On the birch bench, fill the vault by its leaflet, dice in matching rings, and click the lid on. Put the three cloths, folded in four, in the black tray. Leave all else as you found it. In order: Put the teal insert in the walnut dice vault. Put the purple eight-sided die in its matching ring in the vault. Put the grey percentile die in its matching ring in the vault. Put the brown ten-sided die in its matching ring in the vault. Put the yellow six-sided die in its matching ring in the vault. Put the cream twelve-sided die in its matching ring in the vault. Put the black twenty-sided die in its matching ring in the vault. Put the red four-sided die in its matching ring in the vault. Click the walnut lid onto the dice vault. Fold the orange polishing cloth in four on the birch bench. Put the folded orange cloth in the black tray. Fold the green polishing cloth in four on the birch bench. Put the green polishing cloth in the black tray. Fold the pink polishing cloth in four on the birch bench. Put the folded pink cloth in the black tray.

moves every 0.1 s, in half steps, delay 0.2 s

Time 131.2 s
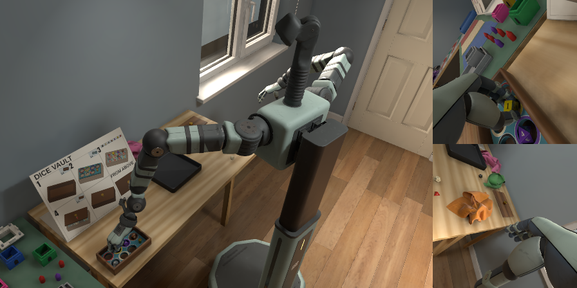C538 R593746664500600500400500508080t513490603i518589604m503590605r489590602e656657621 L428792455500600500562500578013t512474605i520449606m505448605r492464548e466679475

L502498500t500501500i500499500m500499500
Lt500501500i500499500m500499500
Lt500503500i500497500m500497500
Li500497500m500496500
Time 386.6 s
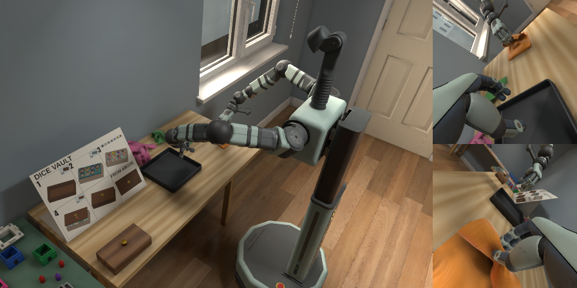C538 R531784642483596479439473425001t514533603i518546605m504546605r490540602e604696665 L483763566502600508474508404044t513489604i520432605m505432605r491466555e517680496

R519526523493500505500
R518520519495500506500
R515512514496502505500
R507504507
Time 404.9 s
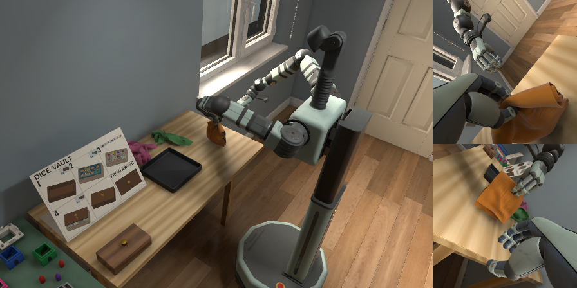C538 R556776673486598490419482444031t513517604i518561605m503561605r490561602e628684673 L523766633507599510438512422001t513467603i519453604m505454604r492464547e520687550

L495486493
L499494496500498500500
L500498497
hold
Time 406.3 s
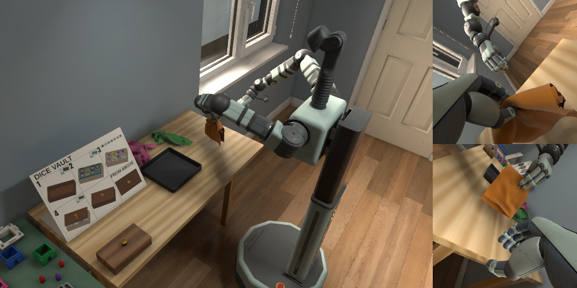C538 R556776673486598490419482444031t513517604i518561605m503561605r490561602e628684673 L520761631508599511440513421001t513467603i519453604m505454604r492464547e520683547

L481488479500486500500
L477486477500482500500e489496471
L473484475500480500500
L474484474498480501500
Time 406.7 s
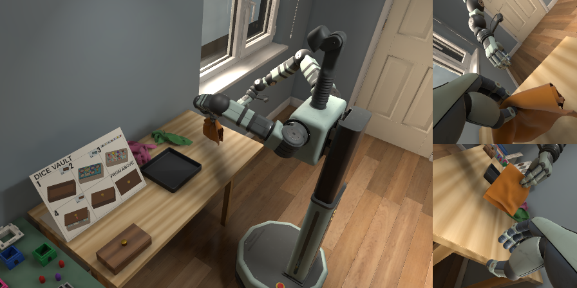C538 R556776673486598490419482444031t513517604i518561605m503561605r490561602e628684673 L517759629507599511446513417001t513467603i519453604m505454604r492464547e519682544

L474484474498480501500
L474484477500480500500
L474486477500480500500
L474486474498482501500
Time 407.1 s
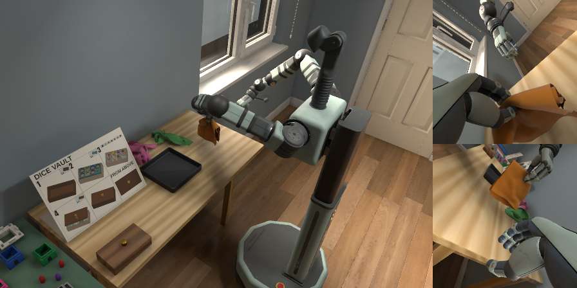C538 R556776673486598490419482444031t513517604i518561605m503561605r490561602e628684673 L512756624505599511460512409001t513467603i519453604m505454604r492464547e517679537

L474486474498482501500
L474484477498480501500
L474484477500480500500
L476484476500480500500
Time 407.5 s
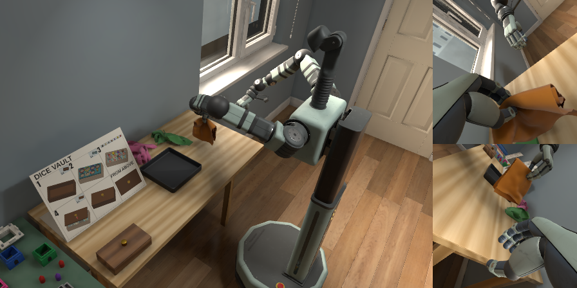C538 R556776673486598490419482444031t513517604i518561605m503561605r490561602e628684673 L506753619503599511473512404001t513467603i519453604m505454604r492464547e516677531

L474488474498480501500
L473490475498480501500
L472490478500480500500
L472492478499480498500
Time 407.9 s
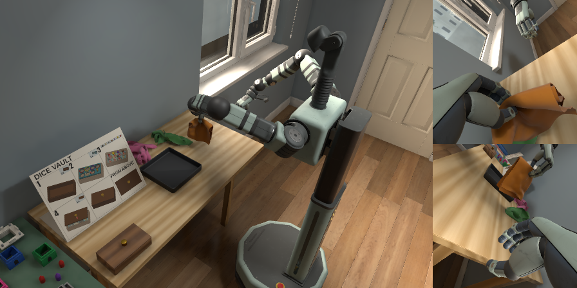C538 R556776673486598490419482444031t513517604i518561605m503561605r490561602e628684673 L500751615501599511487511401001t512467603i519453604m505454604r492464547e517674526

L472496478499482498500
L473498480500482500500
L473498480498480501500
L473498480498480501500
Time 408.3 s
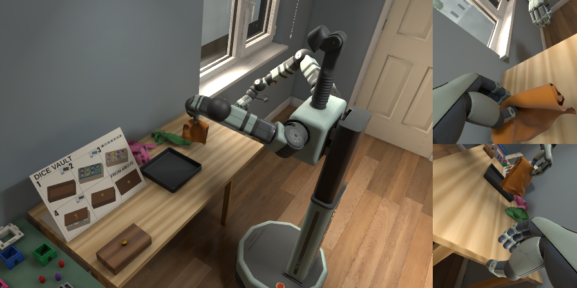C538 R556776673486598490419482444031t513517604i518561605m503561605r490561602e628684673 L493750610501599510501510401001t512467603i519453604m505454604r492464547e517673522

L472500478500480500500
L472500478500480500500
L472498478500480500500
L472498481500480500500e497508492
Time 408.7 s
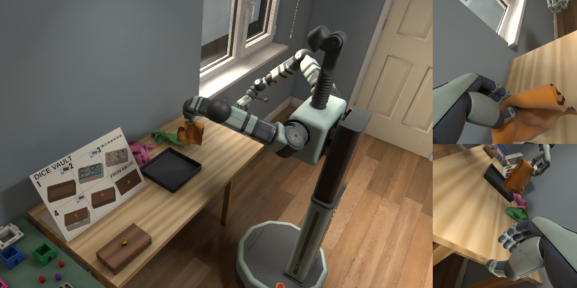C538 R556776673486598490419482444031t513517604i518561605m503561605r490561602e628684673 L487750606499600509516510402001t512467603i519453604m505454604r492464547e517673519

L472498481498480501500e497510492
L472500478498480501500e497508495
L472498478500480500500e499502498
L473498480500480500500
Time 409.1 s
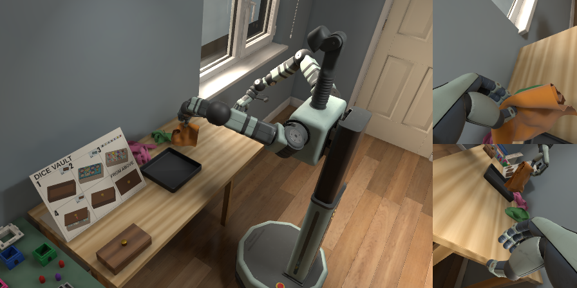C538 R556776673486598490419482444031t513517604i518561605m503561605r490561602e628684673 L481750602498600508530509405001t512467603i519453604m505454604r492464547e516674516

L472498481500480500500
L472500478500482500500
L472500478500480500500
L472500478498480501500
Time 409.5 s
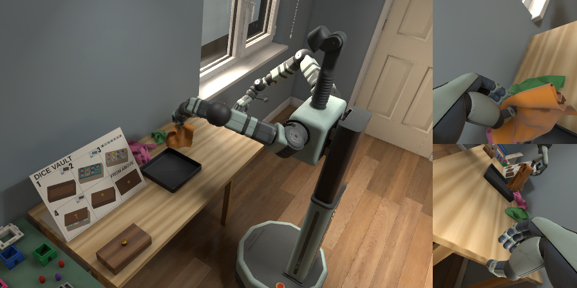C538 R556776673486598490419482444031t513517604i518561605m503561605r490561602e628684673 L475750598497600508544509411001t512467603i519453604m505454604r492464547e516674515

L473498480497480500500
L472498481499480498500
L472500481500480500500
L473506480500482500500
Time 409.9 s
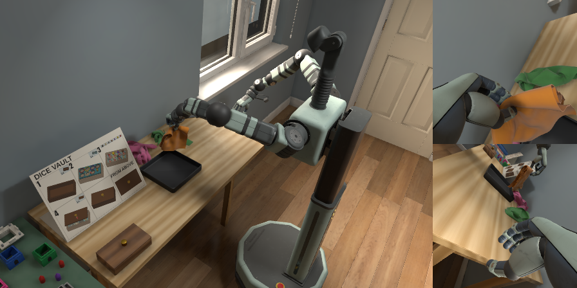C538 R556776673486598490419482444031t513517604i518561605m503561605r490561602e628684673 L468750594496600506556507418001t512467603i519453604m505454604r492464547e516674514

L471508479500482500500
L471512479498480501500
L471516479498480501500
L471520479499480498500
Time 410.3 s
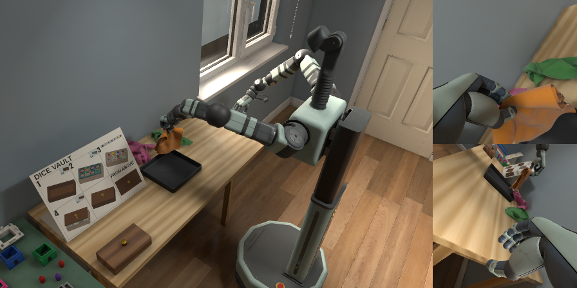C538 R556776673486598490419482444031t513517604i518561605m503561605r490561602e628684673 L462752590496600506567507427001t512467603i519453604m505454604r492464547e516675515

L471524479499480498500
L472526481500482500500
L477522484500484500500
L485514489500488500500
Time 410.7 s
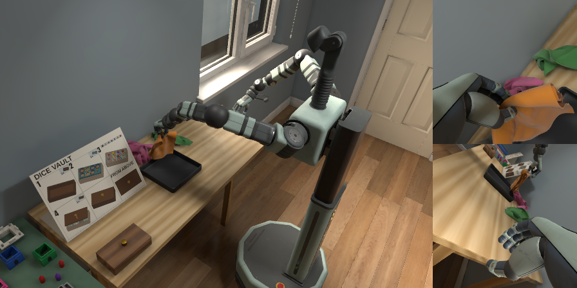C538 R556776673486598490419482444031t513517604i518561605m503561605r490561602e628684673 L455757586496600504578506437001t512467603i519453604m505454604r492464547e515677517

L494506495
hold
hold
hold
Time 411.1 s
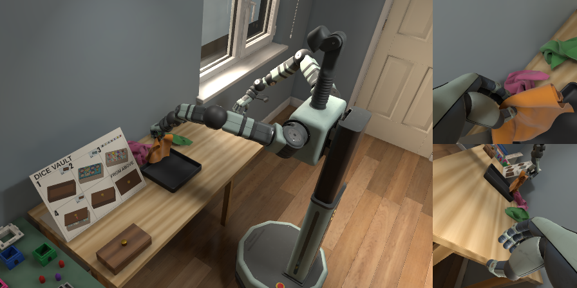C538 R556776673486598490419482444031t513517604i518561605m503561605r490561602e628684673 L452760584496600503582506443001t512467603i519453604m505454604r492464547e514680519

hold
hold
L504498499
hold
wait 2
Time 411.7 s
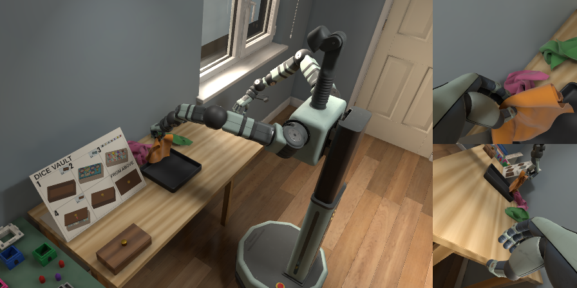C538 R556776673486598490419482444031t513517604i518561605m503561605r490561602e628684673 L452760584496600503582506442001t512467603i519453604m505454604r492464547e514680519

hold
hold
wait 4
L503508498
L507516495
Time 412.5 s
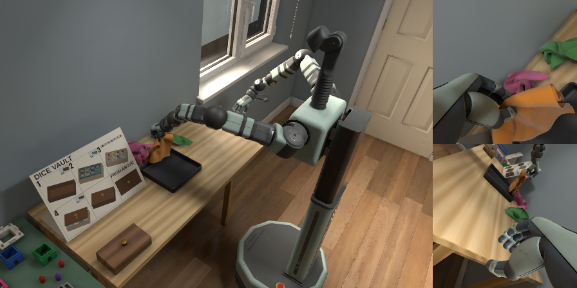C538 R556776673486598490419482444031t513517604i518561605m503561605r490561602e628684673 L452760584496600503582506442001t512467603i519453604m505454604r492464547e514680519

L512522489501500502500
L517520486503500505500
L526516482503500505500e497512471
L531510478503500505500e499506467
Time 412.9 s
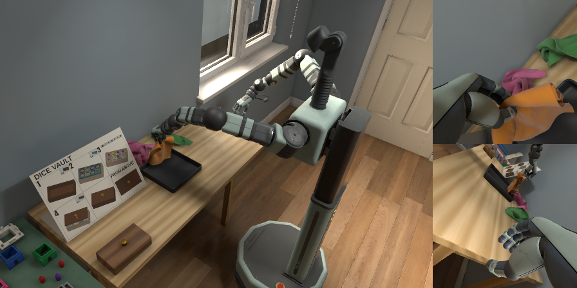C538 R556776673486598490419482444031t513517604i518561605m503561605r490561602e628684673 L454763583495600504582507443001t512467603i519453604m505454604r492464547e514681518

L533508474
L534508476502500503500
L533510477502500503500
L531510478502500503500
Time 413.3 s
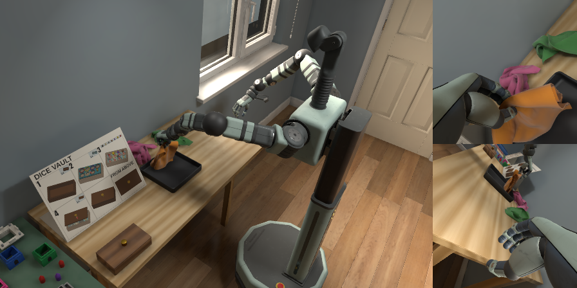C538 R556776673486598490419482444031t513517604i518561605m503561605r490561602e628684674 L460766579492599506581510443001t512467603i519453604m505454604r492464547e514681511

L529514479502500503500
L528520480
L526524482
L523526484
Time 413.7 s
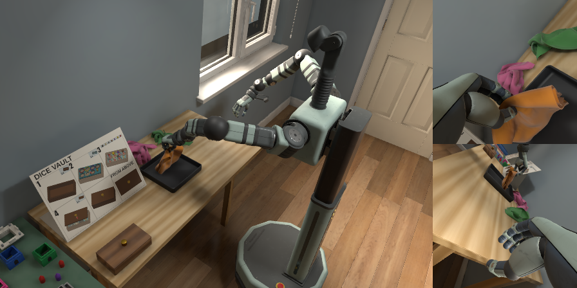C538 R556776673486598490419482444031t513517604i518561605m503561605r490561602e628684673 L466769575489599508581514443001t512467603i519453604m505454604r492464547e514682504

L517520486
L515514490
hold
hold
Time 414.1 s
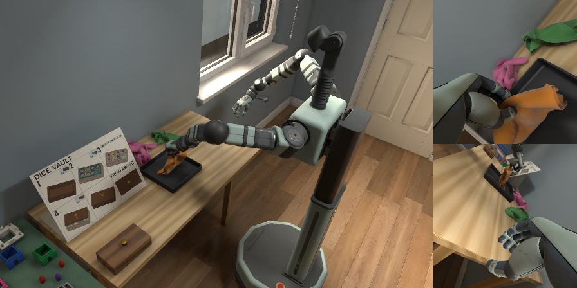C538 R556776673486598490419482444031t513517604i518561605m503561605r490561602e628684673 L470774572489599508581514443001t512467603i519453604m505454604r492464547e514684501

L502498499
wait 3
L503500498
L507502495
L510504493
L510504493
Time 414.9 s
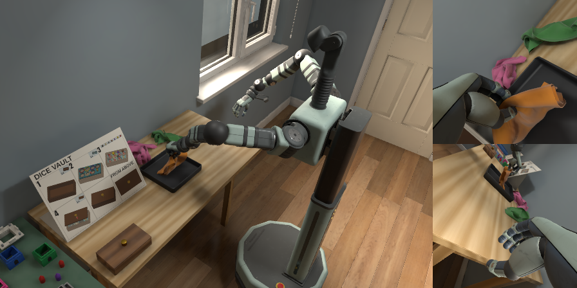C538 R556776673486598490419482444031t513517604i518561605m503561605r490561602e628684673 L470774571489599508581513443001t512467603i519453604m505454604r492464547e514684501

L510504493
L510506493
L510506493
L510504493
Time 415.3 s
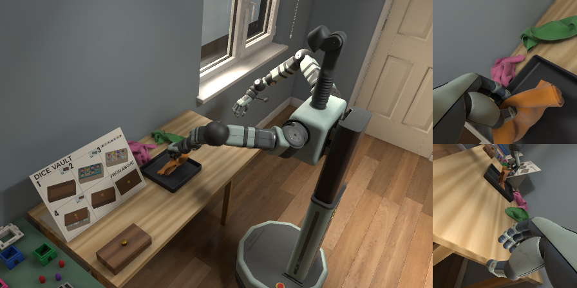C538 R556776673486598490419482444031t513517604i518561605m503561605r490561602e628684673 L472775570489599508581513443001t512467603i519453604m505454604r492464547e515685500

L509504491501502502500
L509504491
L510506493500500500500
L510506493
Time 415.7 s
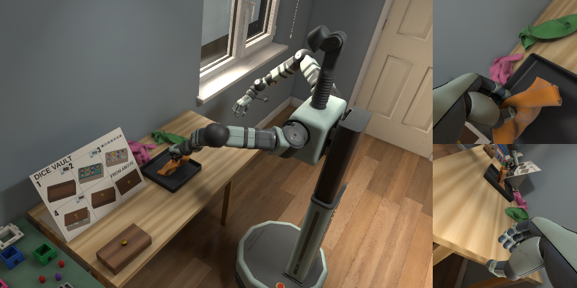C538 R556776673486598490419482444031t513517604i518561605m503561605r490561602e628684673 L474777569489599508581514443001t512467603i519453604m505454604r492464547e515686498

L510504493
L510504493e500510493
L510504493
L510506493
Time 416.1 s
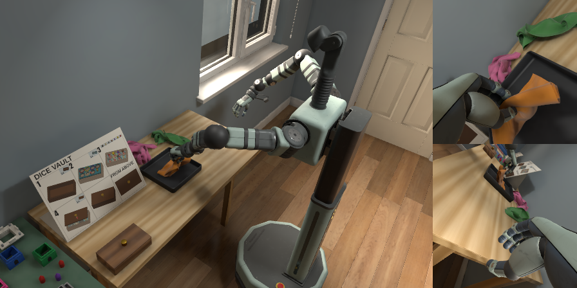C538 R556776673486598490419482444031t513517604i518561605m503561605r490561602e628684673 L475778568489599508581514443001t512467603i519453604m505454604r492464547e515686497

L510506493
L510508493
L507506493
L508506494
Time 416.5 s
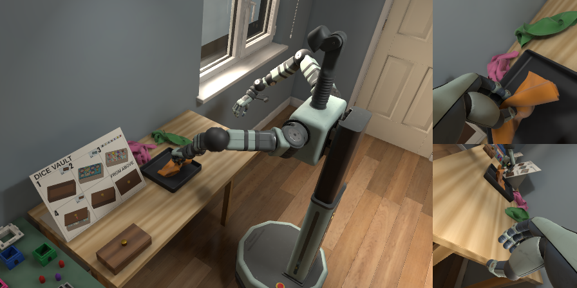C538 R556776673486598490419482444031t513517604i518561605m503561605r490561602e628684673 L477780566489599508581514443001t512467603i519453604m505454604r492464547e515688496

L508506494499500498500
L507508495
L507508495
L507510495499500498500
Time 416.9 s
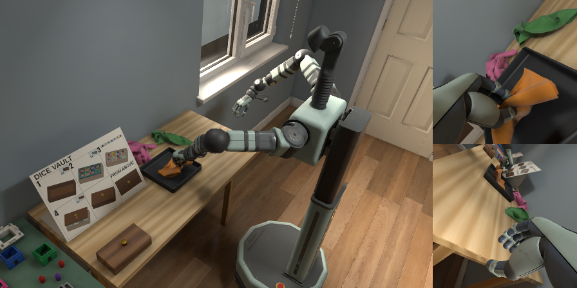C538 R556776673486598490419482444031t513517604i518561605m503561605r490561602e628684673 L479781565489599508581513443001t512467603i519453604m505454604r492464547e515688495

L507510495
L507508495499500498500
L505508497
L505508497499502498500
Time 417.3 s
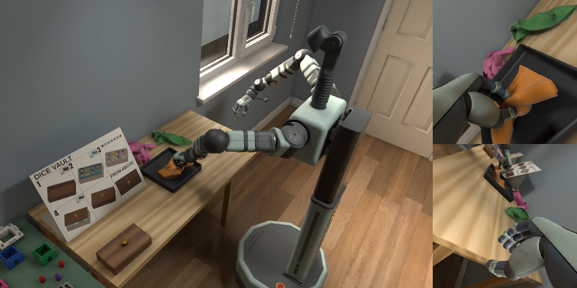C538 R556776673486598490419482444031t513517604i518561605m503561605r490561602e628684673 L480784564490599507581512443001t512467603i519453604m505454604r492464547e515689495

L505510497
L505510497499500498500
L504510495498500497500
L504508495
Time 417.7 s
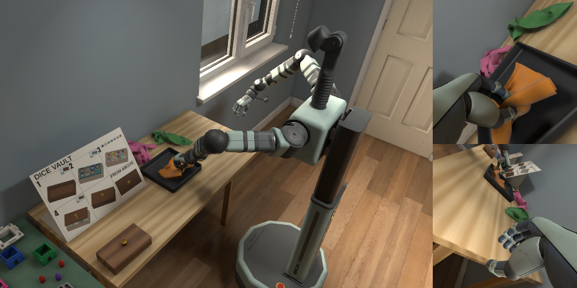C538 R556776673486598490419482444031t513517604i518561605m503561605r490561602e628684673 L480786564491599506581511442001t512467603i519453604m505454604r492464547e515690496

L505510497499500498500
L505510497499498498500
L503510498
L503508498499500498500
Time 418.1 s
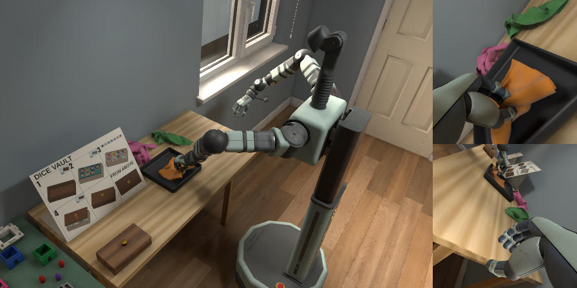C538 R556776673486598490419482444031t513517604i518561605m503561605r490561602e628684673 L481788563493600505581508442001t512467603i519453604m505454604r492464547e514691497

L503510498
L503510498499500498500
L502508499499500498500
L502504499499500498500
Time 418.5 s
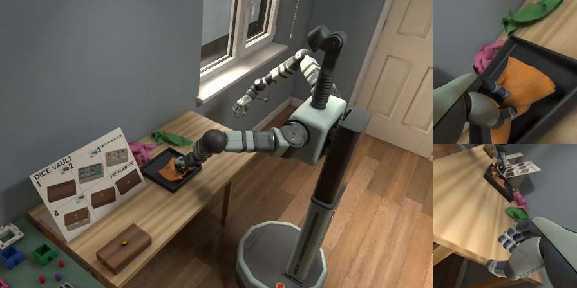C538 R556776673486598490419482444031t513517604i518561605m503561605r490561602e628684673 L482791563494600504581507442001t512467603i519453604m505454604r492464547e514692498

hold
hold
hold
Lt501497499i500501500m500500499r500500501
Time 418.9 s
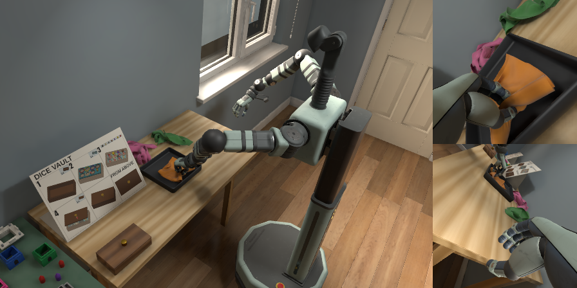C538 R556776673486598490419482444031t513517604i518561605m503561605r490561602e628684673 L482792563496600503581506442001t512467603i519453604m505454604r492464547e513692499

Lt501505501i501495501m500494501r500501504
Lt500512502i501489501m500488501r500501504
Lt500514502i501488501m500488501r500502506
Lr500502505
Lr500501504
hold
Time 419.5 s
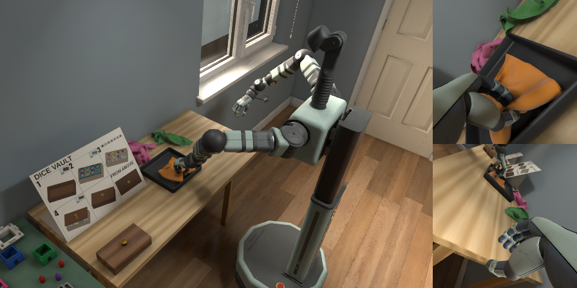C538 R556776673486598490419482444031t513517604i518561605m503561605r490561602e628684673 L482792563496600503581506442020t512476604i520443605m505443605r492465552e513692499

hold
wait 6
L502492499
L500480500
L501464502
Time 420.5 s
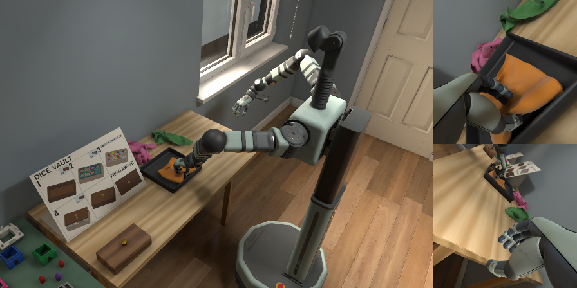C538 R556776673486598490419482444031t513517604i518561605m503561605r490561602e628684673 L482792563496600503581506442029t512481605i520440605m505440605r492466556e513692499

L501452504
L503450508501504502500
L503452515502508503500
L506456523502510503500
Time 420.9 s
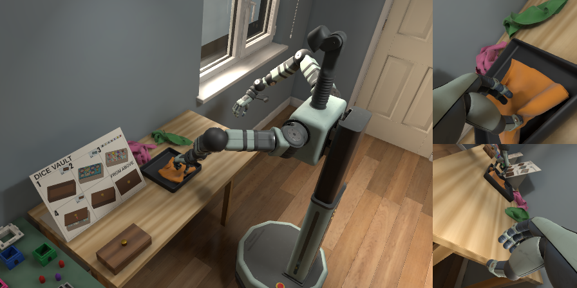C538 R556776673486598490419482444031t513517604i518561605m503561605r490561602e628684673 L482786563496600503581506442029t512481605i520440605m505440605r492466556e515688497

L506456530503512505500e502488503
L509458533505514507500
L509460533505514507500
L508464529503512505500
